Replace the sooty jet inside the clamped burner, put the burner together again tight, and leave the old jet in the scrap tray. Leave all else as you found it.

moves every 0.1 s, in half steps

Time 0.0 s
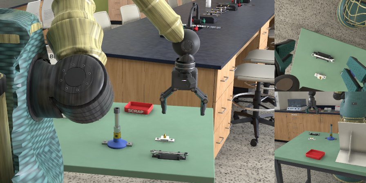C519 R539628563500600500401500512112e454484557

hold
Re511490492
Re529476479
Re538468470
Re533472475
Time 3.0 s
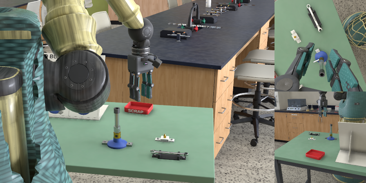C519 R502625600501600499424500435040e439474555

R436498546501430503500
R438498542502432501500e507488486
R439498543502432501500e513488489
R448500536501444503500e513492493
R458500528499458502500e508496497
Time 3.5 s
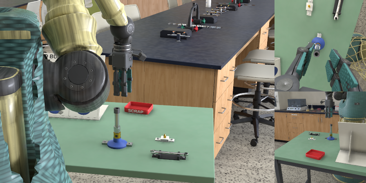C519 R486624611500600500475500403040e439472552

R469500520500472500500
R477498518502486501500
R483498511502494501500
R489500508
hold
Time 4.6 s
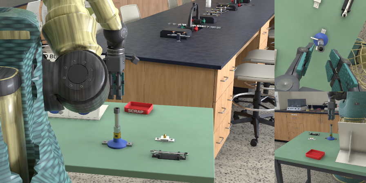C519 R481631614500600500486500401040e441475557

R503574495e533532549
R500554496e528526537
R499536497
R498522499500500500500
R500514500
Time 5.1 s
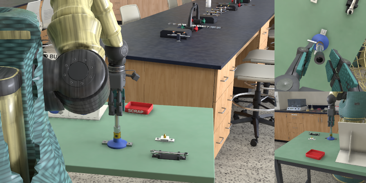C519 R481645613500600500486500401040e447481566

R500506500
R498502499
R498500499500500500460
hold
hold
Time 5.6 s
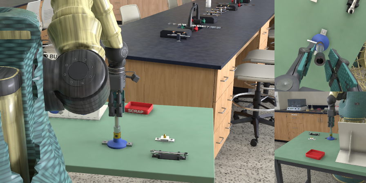C519 R481646613500600500486500401026e447482567

hold
hold
hold
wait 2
R501498498500460500500
R501498498500422500500e519494498
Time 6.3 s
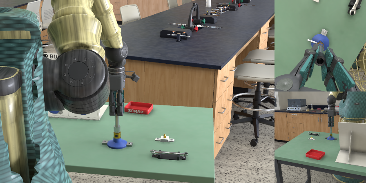C519 R481646613500600500497500400018e449481567

R501498498500410500500e519494498
R499498497500408500500
R499498497500404500500
R501498498499396502500e573488493
R501498498499392502500
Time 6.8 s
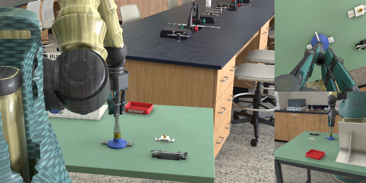C519 R481646614501600500577499437018e460479566

R499498497501394503500e546494494
R501498498499396502500e519498498
R499498497499396502500e509500500
R501498498499398502500e504500500
R501498498499398502500
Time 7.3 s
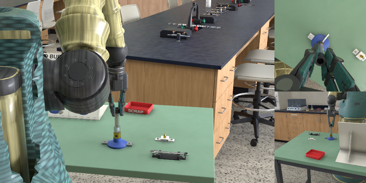C519 R481646614500600500595500531018e465478565

R501498498499398502500
R501498498499398502500
R501498498500398500500e493500501
R501498498500398500500e491500500
R501498498500398500500
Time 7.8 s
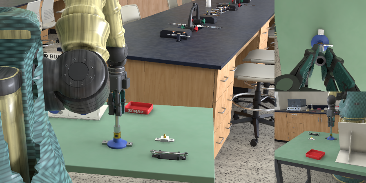C519 R481646614500600500528500596018e466478565

R501498498500396500500
R501498498500396500500
R501498498500404500500
R501498498500422500500
R501498498500444500500
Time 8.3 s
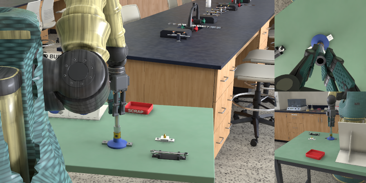C519 R481646613500600500442500581018e467478565

R501498498500472500500
hold
hold
R501498498500500500513
hold
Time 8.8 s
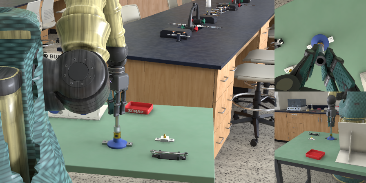C519 R481646613500600500432500573018e467478565

hold
hold
R499500502500504500500
R500500500500532500500
R498500499500570500500
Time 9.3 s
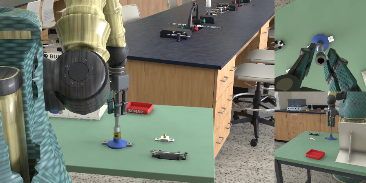C519 R481646613499600500440500580031e465478565

R498500499500596500500
R498500499498610499500
R500500500498614499500
R499498502500614500500
R500500500500606500500
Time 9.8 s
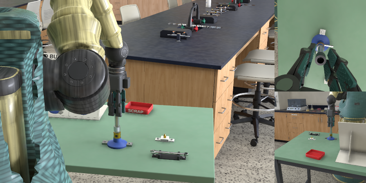C519 R481646613499600500538501593031e444483567

R500500500501594498500
R500500500501590498500e447520502
R500500500500588500500e484508501
R500500500499588502500e500500500
R501500498499588502500e502498501
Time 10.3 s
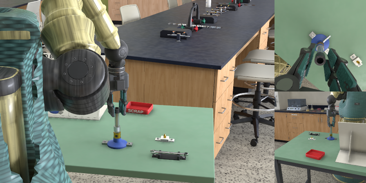C519 R481646613500600500596500529031e433487568

R500500500498588499500e502498501
R498500499498588499500e503500499
R498498499500588500500e501500498
R500498500500588500500e501498498
R500500500500588500500e502498501
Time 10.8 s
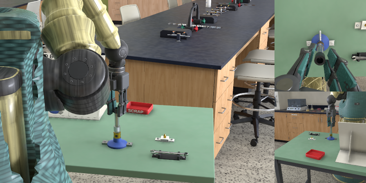C519 R481646613500600500585500447031e433487568

R498500499500588500500e502498501
R498500499498588499500e504498500
R500500500498588499500e504500500
R500500500500588500500e501500498
R500498500500588500500e500500500
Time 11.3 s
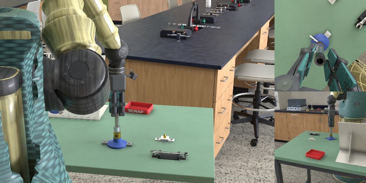C519 R481646613500600500516500401031e434487568

R500498500500588500500e500500500
R500500500500588500500e500500500
R501500498500588500500e496502500
R500500500500588500500e493502501
R498500499498588499500e497502501
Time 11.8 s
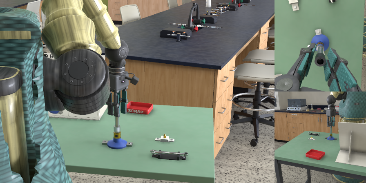C519 R481646613500600500436500423031e433487568

R498500499498588499500e500500500
R500500500500588500500e500500500
R500500500500584500500e512494499
R498500499500574500500e513494500
R500498500500552500469e507496499
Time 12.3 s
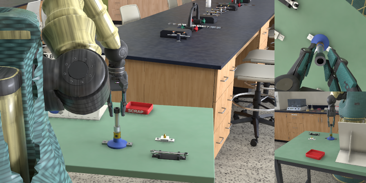C519 R481646613500600500400500493031e435486568

R500498500500524500500
hold
hold
R501500498500482500500
R501500498500444500500e545482496
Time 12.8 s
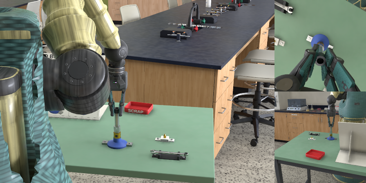C519 R481646613500600500400500498018e436486568

R501500498500412500500
R501498498500394500500e582472493
R501498498501386503500
R501498498501384503500e592478491
R501498498501388503500e585484492
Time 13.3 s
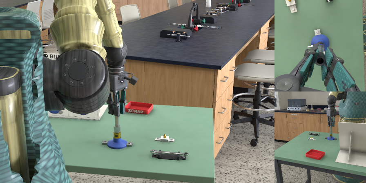C519 R481646613501600500447500415017e455480566

R501498498499394502500
R498498499499398502500e550494494
R499498497499400502500
R501498498499400502500
R501498498499400502500
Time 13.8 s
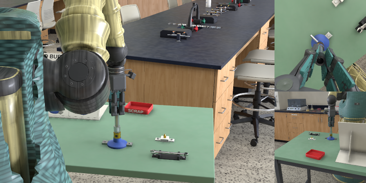C519 R481646614501600500542500409017e466478565

R501498498499400502500
R501498498499400502500
R501498498497400501500
R501498498497400501500
R501498498499400502500
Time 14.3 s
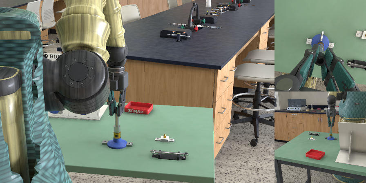C519 R481646614500600500599500483017e467478565

R501498498500400500500
R501498498500400500500
R501498498500400500500
R501498498500400500500
R501498498500402500500
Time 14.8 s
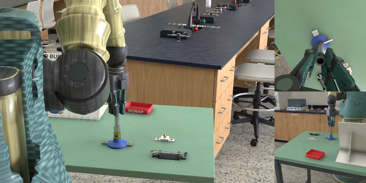C519 R481646614500600500569500572017e467478565

R501498498500402500500
R501498498500400500500
R501498498500400500500
R501498498500400500500
R501498498500400500500
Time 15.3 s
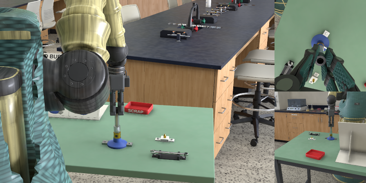C519 R481646614500600500481500598017e467478565

R501498498500412500500
R501498498500430500500
R501498498500456500500
R501498498500482500500
hold
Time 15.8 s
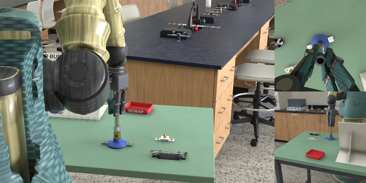C519 R481646614500600500432500573017e466478565

hold
R500500500500500500500
hold
hold
hold
R500500500500500500500
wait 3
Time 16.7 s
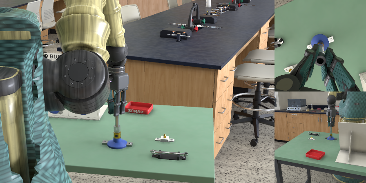C519 R481646614500600500431500572017e466478565

R500500500500500500513
hold
hold
hold
R498498499500504500500
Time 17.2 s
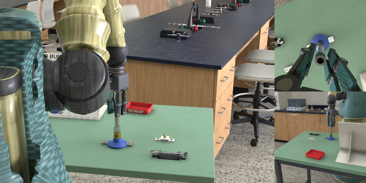C519 R481646614500600500431500573031e466478565

R498498499500534500500
R498498499500572500500
R498500499500598500500
R500500500500610500500
R502500501500614500500
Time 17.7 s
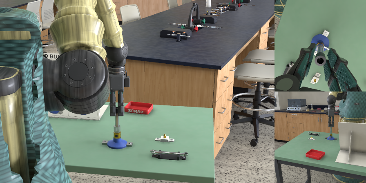C519 R481646613500600500506500600031e453480566

R500500500500614500500
R500500500498606499500
R500500500498594499500
R500498500500588500500e456516502
R501500498500586500500e491502500
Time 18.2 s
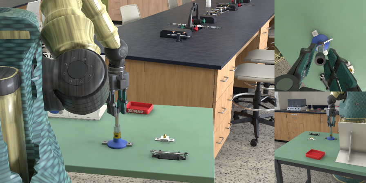C519 R481646614500600500585500553031e433487568

R501500498500588500500e503498499
R500500500500588500500e503498499
R497500501498588499500e503498499
R498500499498588499500e503500499
R501500498500588500500e500498500
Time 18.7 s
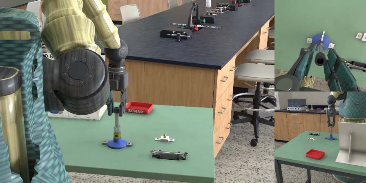C519 R481646614500600500596500471031e433487568

R501500498500588500500e500498500
R498500499500588500500e503498499
R498500499500588500500e503498499
R500498500500588500500e503498499
R500498500498588499500e503500499
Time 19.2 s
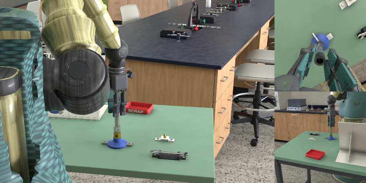C519 R481646613500600500541500409031e434486568

R500500500498588499500e500500500
R498500499500588500500e500500500
R498500499500590500500e500500500
R500500500500590500500e500500500
R500500500500588500500e500500500
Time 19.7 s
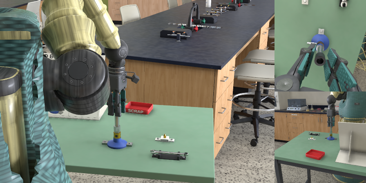C519 R481646613500600500457500410031e434486567

R500500500500588500500e500500500
R500498500498588499500e500500500
R500498500498588499500e502500501
R498500499500588500500e493504501
R498500499500584500500e502500501
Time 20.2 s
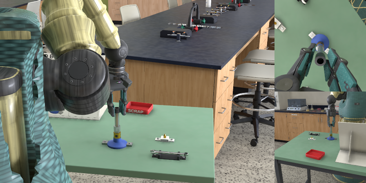C519 R481646613500600500404500472031e433487567

R498500499500572500500e509496500
R500500500500552500469e507498499
R500500500500524500500
R499498502500506500500
hold
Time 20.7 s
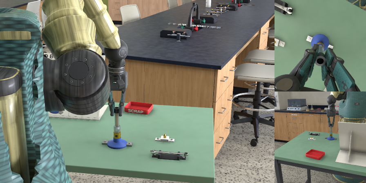C519 R481646613500600500400500504018e434486567

hold
hold
R500498500500482500500
R500498500500444500500e548480498
R500498500500412500500
R501498498501394503500e585472492
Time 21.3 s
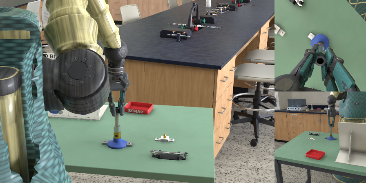C519 R481646613501600499406501465017e442483567

R500498500501388503500e595474491
R498498499501386503500e592478491
R498498499501388503500e590482492
R498498499501394503500
R498498499500398504500e552492495
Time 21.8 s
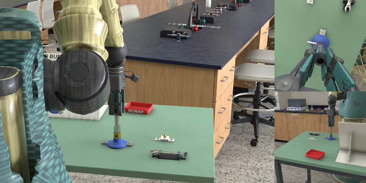C519 R481646614501600500486500401017e462479565

R498498499498400504500e526498498
R498498499499400502500
R498498499499402502500
R498498499499400502500
R498498499499400502500
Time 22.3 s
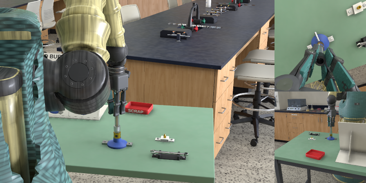C519 R481646614500600500573500432017e466478565

R498498499499400502500
R498498499499400502500
R498498499499400502500
R498498499499400502500
R498498499500400500500
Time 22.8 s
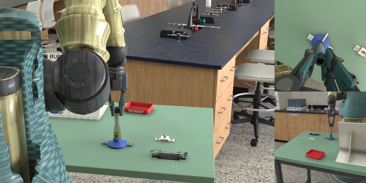C519 R481646614500600500598500521017e466478565

R498498499499400502500
R498498499499400502500
R498498499500400500500
R498498499500400500500
R498498499499400502500
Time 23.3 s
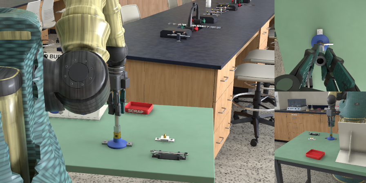C519 R481646614500600500538500592017e466478565

R498498499500400500500
R498498499500400500500
R498498499499400502500
R498498499500410500500
R498498499500428500500
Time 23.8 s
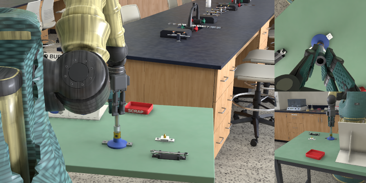C519 R481646614500600500448500585017e466478565

R498498499499456502500
R498498499500482500500
hold
hold
R498498499500502500513
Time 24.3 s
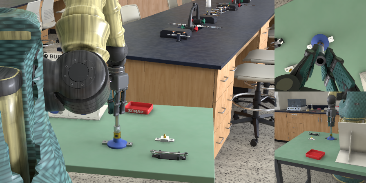C519 R481646614500600500432500573017e466478565

hold
hold
R500498500
R500500500500512500500
R500500500500548500500
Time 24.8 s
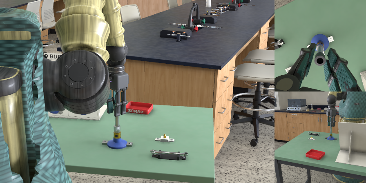C519 R481646614500600500435500576031e465478565

R500500500500582500500
R500498500500602500500
R500500500500612500500
R502500501500616500500
R500500500500610500500
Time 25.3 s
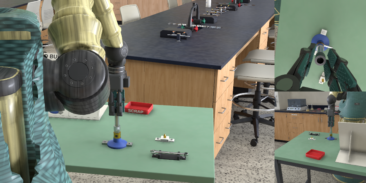C519 R481646614500600500526500597031e446482566

R500500500500600500500
R500500500500592500500e445522505
R500500500500588500500e477508501
R501500498500588500500e495502502
R501500498500588500500e500500500
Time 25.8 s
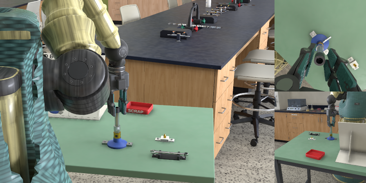C519 R481646614500600500592500539031e434486567

R498500499500586500500e500500500
R498500499500586500500e500500500
R501498498500588500500e503500499
R501500498500590500500e503500499
R500500500500588500500e493504501
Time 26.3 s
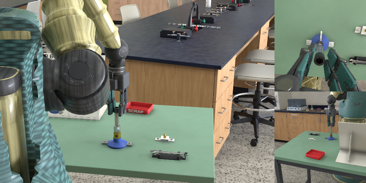C519 R481646613500600500590500456031e434486567

R498500499500588500500e490504502
R498500499500588500500e497502501
R498498499499588502500e503500499
R500498500499588502500e503500499
R500500500498588499500e502500501
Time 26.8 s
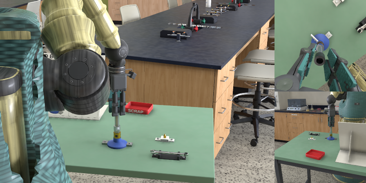C519 R481645613499600500526500404031e433487567

R498500499498590499500e502498501
R498500499500588500500e503498499
R500500500500588500500e503498499
R500500500500588500500e500500500
R500498500500588500500e500500500
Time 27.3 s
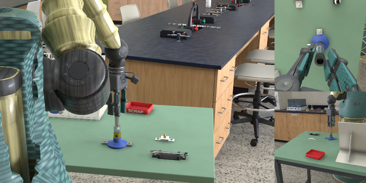C519 R481646613500600500444500417031e433486567

R498500499500588500500e500500500
R498500499500588500500e500500500
R500500500500588500500e500500500
R499498502500580500500e507498499
R499498502499568502469e519492498
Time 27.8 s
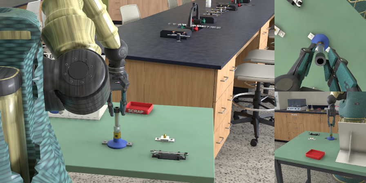C519 R481646613500600500401500485031e434486567

R500500500500542500500e518494500
hold
R498500499500502500500
R498500499500498500500
R500500500500466500500e528490499
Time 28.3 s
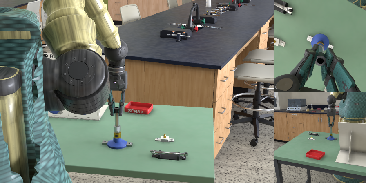C519 R481646614500600500400500503018e436485567

R500498500499428502500e558480496
R501498498499404502500e575476494
R501498498499390502500e589474494
R498498499499386502500
R498498499501386503500e588482491
